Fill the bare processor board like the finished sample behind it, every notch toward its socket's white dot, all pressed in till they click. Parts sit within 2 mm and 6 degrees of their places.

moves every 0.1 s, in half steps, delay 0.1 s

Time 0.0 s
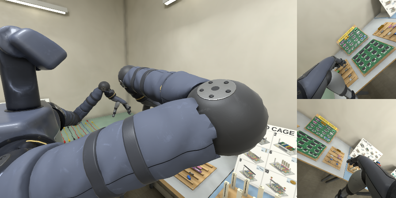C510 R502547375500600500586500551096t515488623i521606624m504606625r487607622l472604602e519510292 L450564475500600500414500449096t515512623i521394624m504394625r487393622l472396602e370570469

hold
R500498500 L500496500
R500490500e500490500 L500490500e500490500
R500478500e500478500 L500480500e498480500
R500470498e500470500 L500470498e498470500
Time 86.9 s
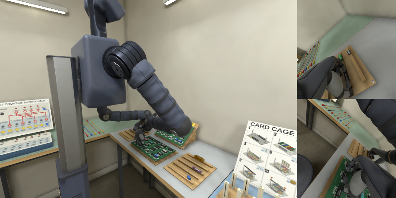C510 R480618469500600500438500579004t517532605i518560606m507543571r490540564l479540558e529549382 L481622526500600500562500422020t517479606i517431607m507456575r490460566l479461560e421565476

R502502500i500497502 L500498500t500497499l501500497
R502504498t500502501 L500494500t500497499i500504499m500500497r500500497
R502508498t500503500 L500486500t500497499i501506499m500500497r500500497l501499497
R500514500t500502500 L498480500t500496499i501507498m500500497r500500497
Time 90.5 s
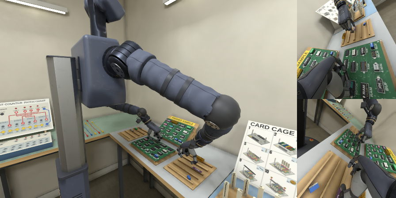C510 R553614413500600500439500579036t515512612i515582613m506543574r490540566l479539560e544521336 L509614468499600501414499551019t517477607i517432608m507455563r490457556l478458551e424544517

R537502470 L519508473498556498500
R517504485 L511516486498532498500
L504520496
R498502500 L500516500
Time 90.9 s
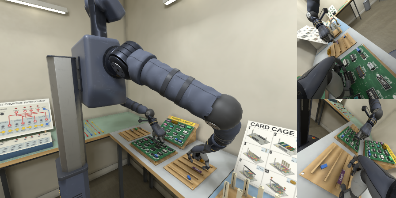C510 R560615407500600500438500579036t515512612i515582613m506543574r490540566l479539560e543521336 L512616462500600500438500578019t517477607i517432608m507455563r490457556l478458551e433541516

L500510500
R500502500
hold
L500500502
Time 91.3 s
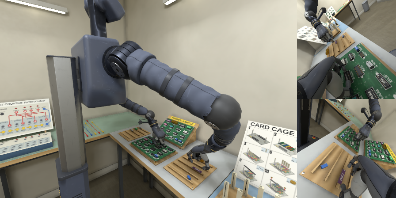C510 R560615407500600500438500579036t515512612i515582613m506543574r490540566l479539560e543521336 L512618462500600500438501578019t517477607i517432608m507455563r490457556l478458551e433542516

hold
hold
hold
R500506502 L500502500500502500500
R500512502 L498504500500504500500
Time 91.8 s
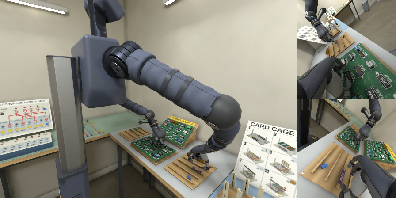C510 R560615407500600500438500579036t515512612i515582613m506543574r490540566l479539560e543522336 L512618462500600500438501578019t517477607i517432608m507455563r490457556l478458551e433542516

R498518500 L498504500
R498524500 L500506500t499494497
R500524502 L500506498
R500520500t501504495i501496495e501506512 L500504500t499496498i501506498
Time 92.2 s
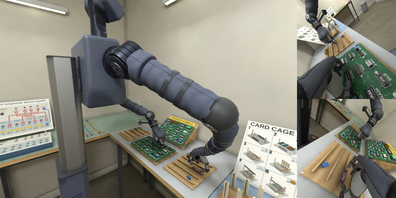C510 R560620407500600500438500579036t515512612i515582613m506543574r490540566l479539560e543525339 L512620462500600500439501579019t517477607i517431608m507455563r490457556l478458551e433542515

R500514500t501505495i501495495 Lt500499499i501502499
R500510500 L500502500t500501500i500499500
Rt500505498i500496499 L500496500t500503500i500498500
Rt500501500i499500500 L500490500t500498499i500501499m500502511r500503510l501503509
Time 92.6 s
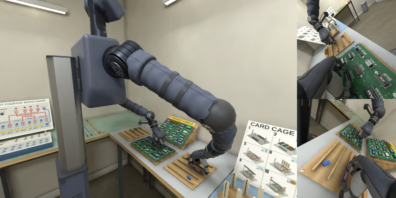C510 R560622407500600500438500579029t516516607i516577608m506543574r490540566l479539560e543525340 L512620462500600499439501579020t517478607i517431608m507455563r490457556l478458551e433542515

Rt500503500i500497500m500500498r500500498l500501499 L502490502t500495499i500504499m500502510r500503509l501503508
Rm500500497r500500497l501500497 L500494504t500492498i501506498m500501505r500502505l501502504
Rt501505499i501495499m500500497 L500498504t500495500i500504500m499499503r500500503l500500503
Rm500500497r500500497l501500497 L500500504i500504501
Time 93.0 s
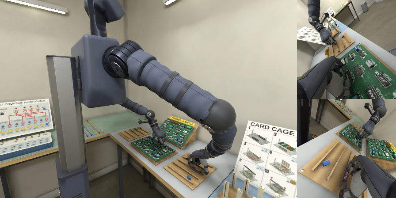C510 R560622407500600500438500579028t516517607i516577608m506543572r490540564l479539558e543525340 L512618463500600500439501579012t517473606i518435606m507457571r490459563l479461557e433541516

R500498498m500500497r500500497 L500502506
R500496498t500505499m500500497l500501498 L500504506t500499500
R500488500i501495499r499501498 L500508502t500497500i500502500
R500480500t500506498i501494498m500501498l500501498 L500512498
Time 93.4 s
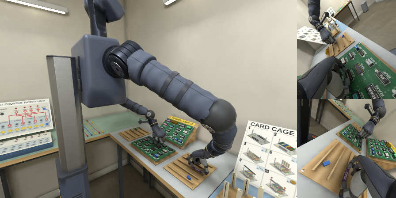C510 R560621407500600500438500579028t516517607i516577608m506543568r491540561l479540555e543524339 L512619464500600500439501579009t517471606i518437608m506456573r490459566l478461560e433542516

R500476500i501493498m500501498r500501498 L500522498t501499499i501503499
R500478500 L498532500t501497499i501504499m500500498r500500498l501500498
R502488500t500507498i501491497m500500497r500501497l500501498 L496538502502500502500t501495499i501505499m500500497r500500497
L494542502l501500497
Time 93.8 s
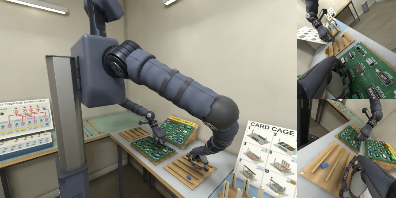C510 R560616407501600500438500579028t517518607i517578608m506544566r490541559l479540554e544522337 L513620463502600499439502579004t517468604i519441605m506456572r490459565l479461559e434542514

Lm501500497r500500497l501500497
Rm500501498r500501498l500501499 L488536507l500500498
L488520507t500502504i499498504m500500499r500500499l501500500
L488504507t500506504i498494505m500500502r500500502l500500502
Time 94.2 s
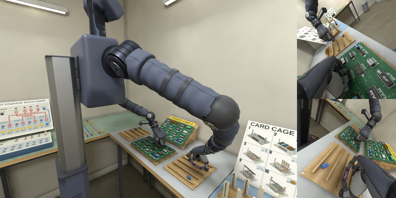C510 R560616407500600500438500579028t517518607i516577608m506545563r490542557l478542552e543522337 L514620463502600499439502579000t517463602i519443603m507456569r490459561l479461556e434543514

L490490508t500510504i498490504m499499503r500501503l500500503
L492480504t500509503i498491503m500499503r500501503
L498480500i499494501m500500502r500500502l500500502
Li500498501m500500502r500500502
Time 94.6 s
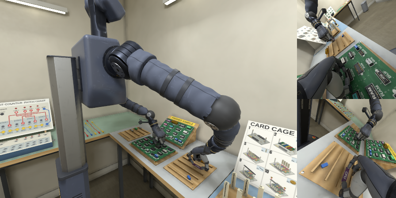C510 R560616407500600500438500579029t517518607i516577608m506545563r490542556l478542551e544522337 L512617464500600500439500579013t517473606i517434607m506456572r490460565l479461559e433541516

hold
Lm500500502r500500501
R498500502 L498500502t499504500i499496500
R494498508 L494498508t498512502i498488501e500492510
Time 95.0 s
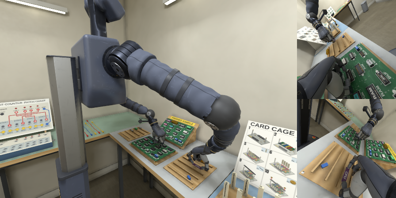C510 R560616407500600500438500579029t517518607i516577608m506545563r490542556l478542551e544522337 L512617464500600500439500579014t518474607i517432608m506456574r490460566l479461560e433541516

R487494519 L485496517t498514506i498486505
R470488547 L468490543t498511505
R451484574t499506498r499501500 L449486570
R436484597e514508543 L434488591
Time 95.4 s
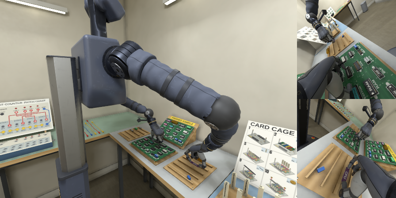C510 R555615414500600500438500579029t517518607i516577608m506545563r490542556l478542551e545523340 L507615470500600500439500579035t515487612i515418613m506456575r490460566l479461560e425537523

R425488611e515514559 L423492605
R423494613e513522571 L419496608
R423498613500498500500e506528580 L421500609
R425498613e502528588 L421502607500498502500
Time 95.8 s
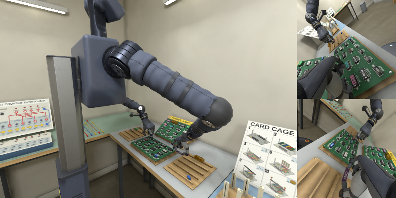C510 R539613439500600500438500578029t517518607i516577608m506545563r489543556l478542551e547528356 L490614494501600500439500579037t515489612i515418613m506456575r490460566l479461560e407529530

R425500613e496526594 L421500607
R423500613e489526600 L421500609
R423498613e481524603 L421502607500500500500
R425500613e473520607 L425502601
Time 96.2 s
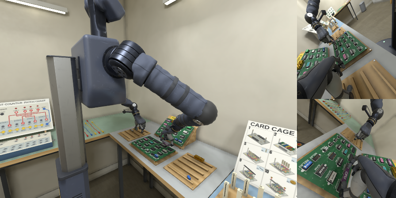C510 R522613464500600500438500578029t517518607i516577608m506545563r489543556l478542551e545533378 L472614518500600500438500578037t515489612i515418613m506456575r490460566l479461560e393522532

R425500611e463518608 L434502589
R429500605502498500500e457514602 L453502564
R438502593 L472502539
R455506566 L487504517
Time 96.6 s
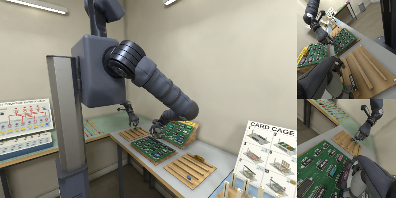C510 R505613488500600500437500577029t516518607i516577608m506545563r489543556l478542551e535536401 L460614535500600500438501578037t515489612i515418613m506456575r490460566l479461560e388520532

R472512539 L498504504
R489518516
R498520502 L500502496
R502516498
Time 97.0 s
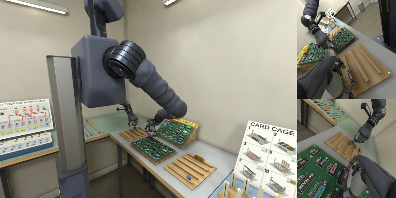C510 R500616496500600500437500577029t516518607i516577608m506545563r489543556l478542551e530538407 L459615536500600500438500579037t515489612i515418613m506456575r490460566l479461560e389520532

R500510500
hold
hold
hold
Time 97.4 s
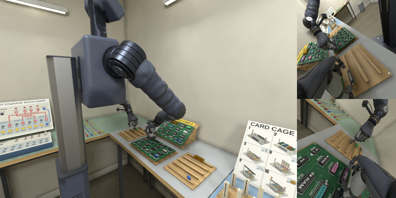C510 R500618496500600500437500577029t516518607i516577608m506545563r489543556l478542551e529539407 L458615536500600500438500579037t515489612i515418613m506456575r490460566l479461560e389520532

hold
R502502498 L502504500
R500504498 L502512500
R500504498 L500518500
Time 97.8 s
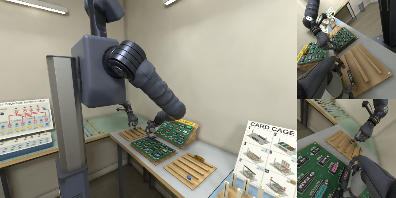C510 R500618496500600500437500578029t516518607i516577608m506545563r489543556l478542551e529539407 L459616536500600500438500579037t515489612i515418613m506456575r490460566l479461560e389521532

R500506500 L500522500
R500506500 L502524498
R498504500t499505499i501494498 L500520500t501495495i500504495
Rt499502500i500498500 L500514500t501494495i500505495
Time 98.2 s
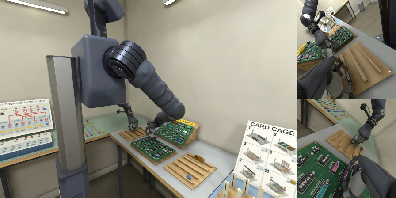C510 R500619496500600500437500578029t516518607i516577608m506545563r489543556l478542551e529540407 L459621536500600500438500578036t515488611i515419612m506456575r490460566l479461560e391524531

R500498500t500499500i500501500 L500510500i501505495
R500494498t500498501i499503502 Lt501496498i501504498
R500488500t501502499i500499499m500498512r501497510l501497508 Lt500501500i500501500
R502488500t500505499i500495499m500498510r501497509l501497507 Lt500498500i500502500m500500498r500499499l500500499
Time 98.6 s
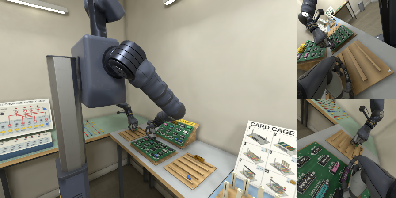C510 R500618496500600500437500578030t516517608i516579609m507544565r490542558l478541553e529539407 L459622536500600500438500579029t516483607i516423608m506456575r490460566l479461560e392525531

Rt500507498i501492497m500499505r500499504l501498504 Lt500497500i500503500m500500497r500500497l500500497
R502498498t500504500i500495500m500501503r500500503l500500503 Lt501495499i501505499
R502502498i501496501l500500502 Lm500500497r500500497
R502504500i500497501 L500498500m500500497r500500497l500499498
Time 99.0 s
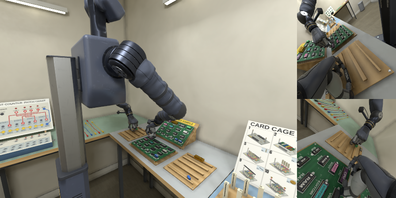C510 R501617495500600500437500578020t516523607i517572607m507544573r490540565l479539559e530539406 L459622536500600500438500579029t516483607i516423608m506456571r490460563l479461557e392525531

R500508500 L500494500t500495499m500500497
R500510500t501501500i500499500 L500488500m500500497r500499498l500499498
R500514498t500502499i500497499r500500499l500500499 L500480498t499494498i500506498m500500497r500499498l500499498
R500522498i500499500r499500500l501500500 L500476498
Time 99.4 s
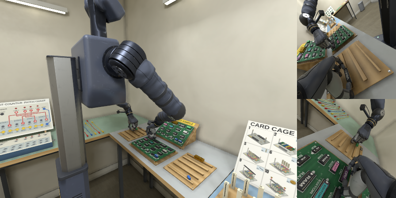C510 R501619496500600501437500578018t517523606i517569607m507544574r490540566l479539560e529540407 L459619536500600500438500579028t516483607i516423608m506456568r490459560l478459554e390523531

R500534498i500498500 L500478500t500493498i501508498m500500497r499499497l500499498
R502540496t500503500i500497500m500500498r500500498l500500498 L502488502
R502542494t501505500i501496500m500500497r500500497l500500497
Rm500500497 L504504506m500499498r500499498l500500498
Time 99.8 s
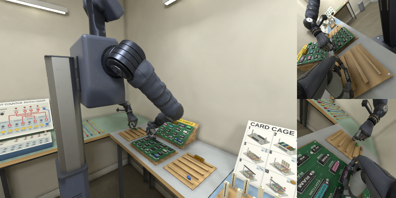C510 R501620496500600502437498578016t516525604i518568605m507544572r490540564l479539558e527541407 L458616535500600501438500579028t516482607i516422608m506456565r490458558l478458553e389522532

Rm500500498r500500498
R502524492t500500503i499499503r500500499
R502506490t500495504i498505504m500500502r500500502l501500502e510494496
R502492490t500491504i498508504m500500504l500500502
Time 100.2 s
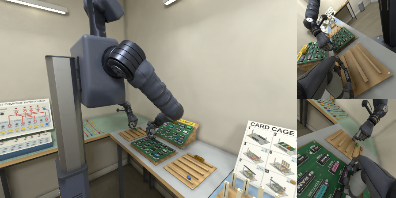C510 R500620496500600501437499578012t516528604i518566605m507544571r490540563l479539557e528540407 L459617536500600500438500579029t516482607i516422608m506455563r490458556l478458551e389522532

R502480492t500490504i498509503
R500480498t500494501i499508501r500500502l500500502
Rt500498500i500503500
Rt500500499i500500499
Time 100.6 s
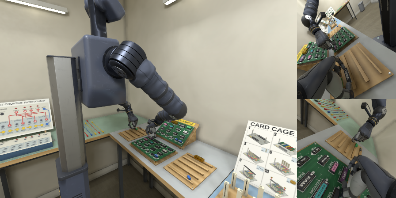C510 R501617495500600500437500577026t517519607i516576608m507544574r490540566l479539560e531538406 L459616536500600500438500579029t516482607i516422608m506455563r490458556l478458551e389522532

Ri500499500
Ri500499500
hold
R502498496t499492506i499509507 L502498494
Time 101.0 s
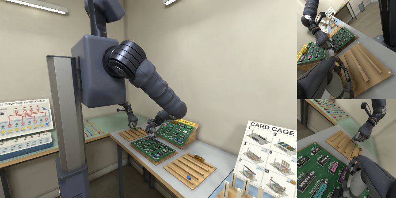C510 R501617495500600500437500578025t517519606i516575608m507544574r490540566l479539560e530538406 L459616536500600500438500579029t516482607i516422608m506455563r490458556l478458551e389522532

R508496490t499490509i499510509 L508496490
R525490477i499508507 L525492475
R548482456t499496504 L550486448
R571480435 L571484425e532504505
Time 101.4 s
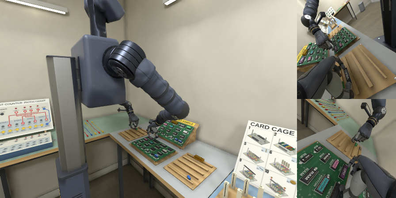C510 R506615490500600500437500578040t515509615i515584616m507544575r490540566l479539560e535537400 L465615530500600500438500579029t516482607i516422608m506455563r490458556l478458551e391522532

R586484422500502500500 L586486410
R590490416 L594490404
R588496414e534482421 L593496402
R588500416e525482427 L592498404
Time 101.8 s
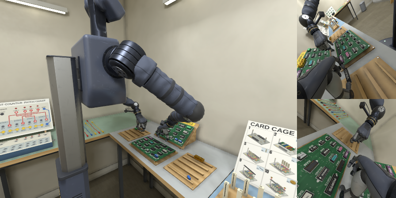C510 R526612472500600500438500578040t515509615i515584616m507544575r490540566l479539560e544533382 L485613509500600500438500579029t516482607i516422608m506455563r490458556l478458551e404527532

R590500418e517484431 L592500406
R590502416498502502500e513484435 L590500408
R592502414 L584500412
R590502414 L567504429
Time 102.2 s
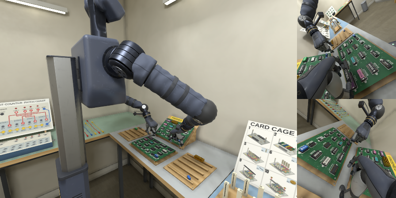C510 R546612453500600500438500579040t515509615i515584616m507544575r490540566l479539560e547530367 L505613489500600500438500579029t516482607i516422608m506455563r490458556l478458551e422533527

R590500416 L542510454e547512480
R586500422 L521516477
R579500426500502498500 L506520492
R563500439 L500520500
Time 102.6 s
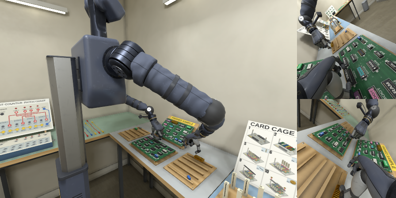C510 R566612435500600500439500579040t515509615i515584616m507544575r490540566l479539560e548528358 L511616482500600500438500579029t516482607i516422608m506455563r490458556l478458551e429536523

R542500460e504490494 L500512500
R523500481
L498502502
R500500500
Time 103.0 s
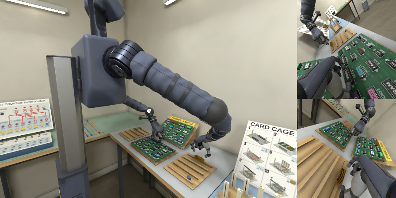C510 R572612429500600500439500579040t515509615i515584616m507544575r490540566l479539560e548527357 L511618482500600500438500579029t516482607i516422608m506455563r490458556l478458551e430536522

hold
hold
hold
R500506500 L500502500500502500500
R500514502 L500504500
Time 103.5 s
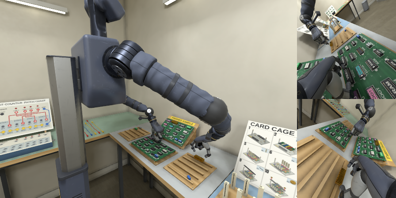C510 R572613429500600500439500579040t515509615i515584616m507544575r490540566l479539560e548527358 L511618482500600500439500579029t516482607i516422608m506455563r490458556l478458551e430537522

R498522502 L500506500
R498526502500498500500 L500506500
R500526500 L500506498
R500522500t500503496i500496494 Lt499495499i501507498
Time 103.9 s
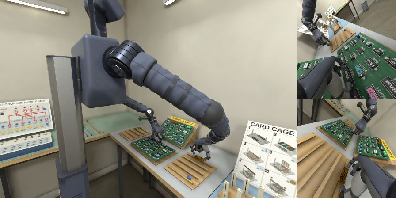C510 R572618430500600500438500579040t515509615i515584616m507544575r490540566l479539560e547530361 L511619482500600500439500579028t516482607i516422608m506455563r490458556l478458551e430537521

R498514500t501505493i501495493 Lt499499500i500502500
R498508500t501505493i501495493 L500498500t500501500i500499501
Rt500502498i500500501 L500492500t500502501i499498504
Rt500502503i500497502m500500499r500500499l500500499 L500488500t501499499i500500499m500502511r500502510l501502509
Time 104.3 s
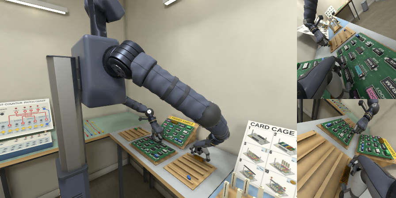C510 R572620430500600500438500579034t516514609i516581610m507544575r490540566l479539560e546531362 L511619482500600500439500579030t516483607i516421609m506455563r490458556l478458551e430537521

Rt499504503i500493501m500500497r500500497l501500497 L500488502t500496499i500504498m500502510r500502509l501502508
Rt500506502i501491499 Lt500493498i501506496m500501505r500501504l501501504
Rt500507500m500500497r500500497 Lt501495500i501505500m500499503r500500503l500500502
Rt500507499i501493498m500500497r500500497l501500497 L498502502t501498500i501505500
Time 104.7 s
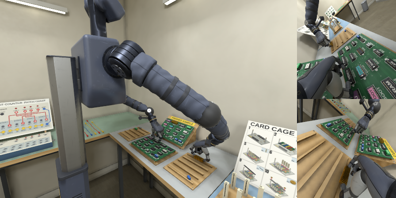C510 R572620430500600500438500579033t515513612i515579612m507544572r490540563l479539557e546531362 L511617482500600500439500579021t516478606i517426607m506457571r490460563l479460557e430536522

R500498500m500500497 L498506502i500504501m500500503
R500496500m500500497r500500497 L500508502t500499500i500503500
R500490500m500500497r500500497l500500498 L500510500i500502500
R500484500 L500514500t499500500
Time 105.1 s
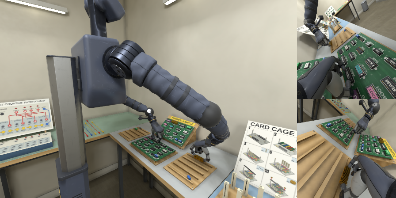C510 R572619430500600500438500579033t515513612i515579611m507544568r490540560l479539554e546530361 L511619483500600500439500579018t517477606i517430608m506457574r490460566l478461559e430537521

R500482500t501507499m500500497r500501497l500500498 L500522498t500498499i501504499m500500498r500500498l500500499
R500482500 L498532500t500495499i501506499m500500497r500500497l501500497
Rm500500497l500501498 L496538502t500494499m500500497
R504500502500500502500 L494542502m500500497r500500497
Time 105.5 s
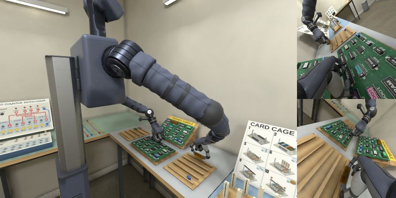C510 R571615429501600500438500579033t515513612i515579611m507544565r490540557l479539552e547529360 L512620482501600499438501579014t517474604i518434605m506457572r490460564l479461557e431538520

R504504504m500501498r499501499 Lm500500497r500500497l501500498
L492538506r500500498l500500498
Rr500502499l500501500 L490522506t500501503i499499503m500500499r500500499l500500499
L490506506t500506504i498494504m500500503r500500502l500500502
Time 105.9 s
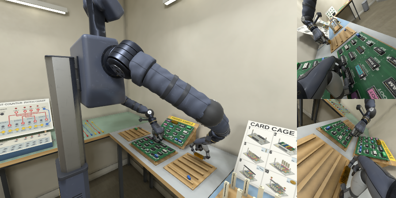C510 R571616429500600500438500579034t515513612i515579611m507545563r490541556l478540551e547529360 L512620482501600499439501579010t516470603i518435604m506457569r490460561l479460555e430538520

L490490506t500510505i498491504m500500505r500500504l500500504
L492480504t500510504i498491503r500500504
L498482500t500506501i499493501
Lt500502499i500498500r500500502l500500501
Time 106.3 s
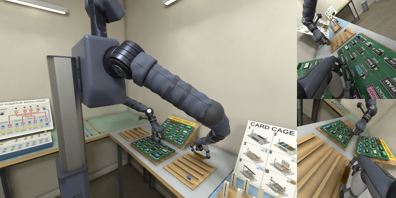C510 R572616430500600500438500579034t515513612i515579611m507545563r490542556l478541551e547529360 L511617483500600500439500579025t516481607i516425608m506457574r490460565l479461559e429537522

Lt500500499r500500501
Li500501500
L500498502
R494498506 L496496508
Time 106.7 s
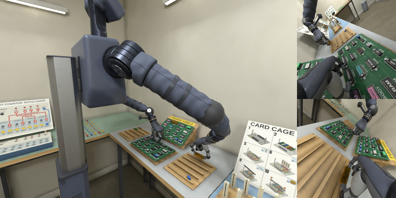C510 R572616430500600500438500579034t515513612i515579611m507545563r490542556l478541551e547529360 L511617483500600500439500579025t516481606i516425608m506457574r490460566l479461559e429537522

R483494513 L489494520
R463488530 L476490547e473482521
R442482549e506492500 L460486578e457476530
R425482567e506494510 L447488604500498500500e445476530
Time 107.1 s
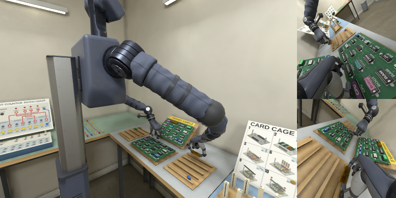C510 R564613436500600500438500579034t515513612i515579611m507545563r490542556l478541551e548528359 L506615493500600500439500579025t516481606i516425608m506457574r490460566l479461559e423533526

R414488576e503504524 L441492615e443478525
R408494578e498510534 L438496621e449480520
R410498578e496512544 L440500621e457482514
R412500578e494512552 L441502619500498500500e468486509
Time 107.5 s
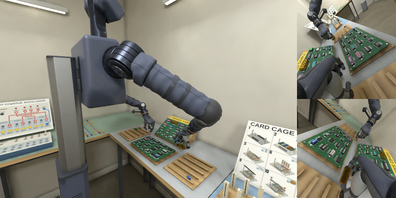C510 R544612454500600500438500579034t515513612i515579611m507545563r490542556l478541551e548530367 L492614520500600500438500578025t516481606i516425608m506457574r490460566l479461559e411529531

R410500576 L441502617e478488507
R410500576 L443500614
R410500578 L449500602500498500500
R417498574 L465502572
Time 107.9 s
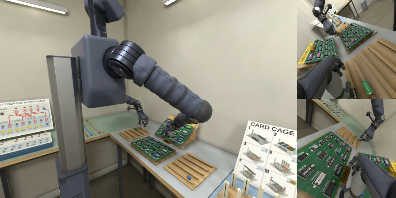C510 R524612471500600500438500579034t515513612i515579611m507545563r490542556l478541551e545533381 L480614544501600500437501578025t516481606i516425608m506457574r490460566l479461559e408527532

R427500565500502500500 L480504541
R448506544 L491504518
R469510525 L498504504
R486514509
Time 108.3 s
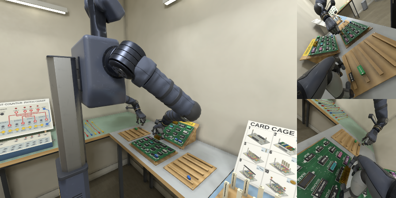C510 R512613482500600500439500579034t515513612i515579611m507545563r490542556l478541551e540536391 L477615550501600499437501577025t516481606i516425608m506457574r490460566l479461559e410527532

R496516502
R500512500e498500504
R500506500
hold
